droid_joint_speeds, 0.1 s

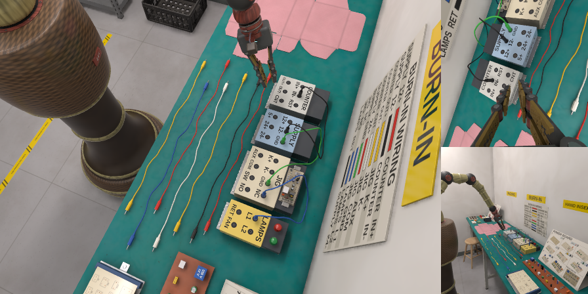R joints -5 40 40 66 -54 20 -41, 767 -12 122, 36 -25 -90, -93 -14 -34, 19. Torso joints 402. Base. Camera 711 -588 895, -8 38 -92, 99 11 -5

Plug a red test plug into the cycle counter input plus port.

[0.01, 0.56, -0.79, 0.06, 1.80, 0.31, -1.28, 0.86, 0.000, 0.000, 0.000, 0.00]
